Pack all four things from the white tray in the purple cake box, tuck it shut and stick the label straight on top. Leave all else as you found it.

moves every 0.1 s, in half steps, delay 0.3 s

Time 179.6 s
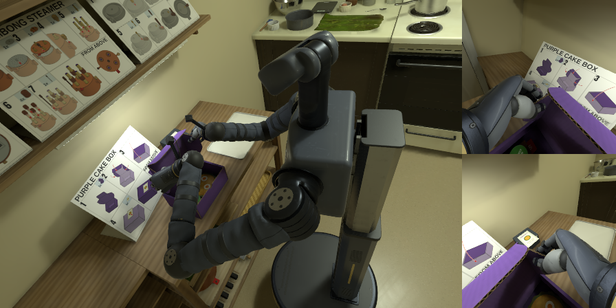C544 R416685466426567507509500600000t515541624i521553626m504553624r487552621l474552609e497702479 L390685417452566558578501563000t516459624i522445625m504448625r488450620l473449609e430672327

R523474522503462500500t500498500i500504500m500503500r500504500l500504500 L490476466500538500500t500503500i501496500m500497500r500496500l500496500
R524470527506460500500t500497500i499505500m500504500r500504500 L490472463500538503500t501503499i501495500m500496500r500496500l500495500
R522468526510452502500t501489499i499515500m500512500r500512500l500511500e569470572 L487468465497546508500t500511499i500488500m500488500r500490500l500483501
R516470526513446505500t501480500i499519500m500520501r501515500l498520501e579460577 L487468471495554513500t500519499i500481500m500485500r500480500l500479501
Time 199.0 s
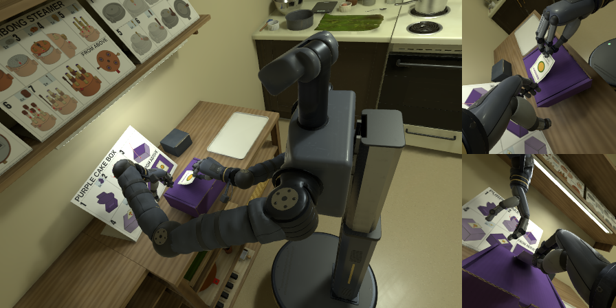C544 R421703429429561535445421527000t515539625i520551625m504552625r488550621l473549610e527722456 L389701412493599485458483411065t515493625i521413625m504413625r488413622l473411609e426659337

R500500500500500500500
hold
L500500500
L500500500
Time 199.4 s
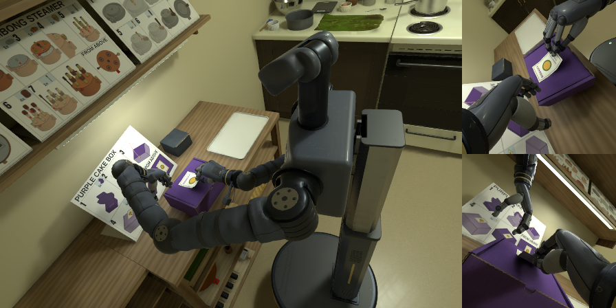C544 R423707428431564534442423528000t515539625i520551625m504552625r488550621l473549610e528722455 L387702413493599485458483411065t515493625i521413625m504413625r488413622l473411609e426658339

hold
hold
R501500499500504500500 L518504516
R503500497500510500500 L534508531e500504508
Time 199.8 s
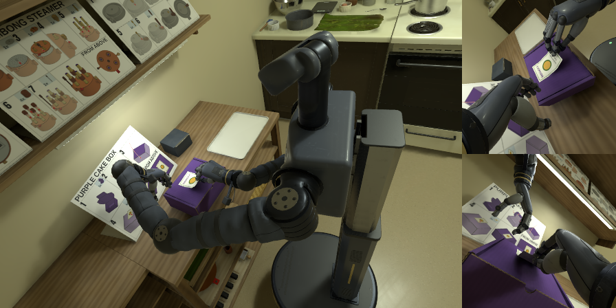C544 R423707428431564534443423528000t515539625i520551625m504552625r488550621l473549610e528722455 L387702413493599485458483411065t515493625i521413625m504413625r488413622l473411609e426658339

R504504496500510500500 L544510539e501506510
R506508497500506500500 L542508537e501504510
R506510497500504500500t499506498m500497498 L542510537
R506514497 L542508537
